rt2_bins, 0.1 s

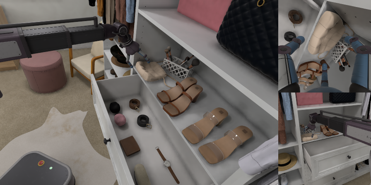R 749 -513 390, 41 -40 -82, 58 -58 57, 117, tips 0 -67 147, 58 33 147, -58 33 147. Camera -138 -801 917, 73 22 -65, 37 -92 10

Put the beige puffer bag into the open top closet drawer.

0 128 128 120 128 128 128 43 128 128 128 128 128 128 128 128 128
